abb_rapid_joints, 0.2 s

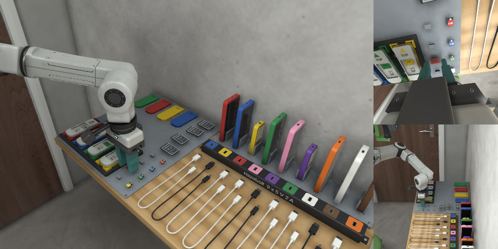R joints -72 71 110 115 -64 -81 -49, 662 60 30, 0 0 -100, 1 -100 0, 30. Torso joints 509. Base. Camera 364 -412 544, 61 54 -58, 67 -74 2
MoveAbsJ [-72.1,71.1,110.3,114.6,-64.0,-80.7,-48.5], vmax, fine, tool0;
g_MoveTo 30.0;
Set_torso [509.5];
Set_base [0.0,0.0,0.0];

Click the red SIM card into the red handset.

MoveAbsJ [-72.1,70.8,110.7,114.2,-63.6,-80.4,-48.3], vmax, fine, tool0;
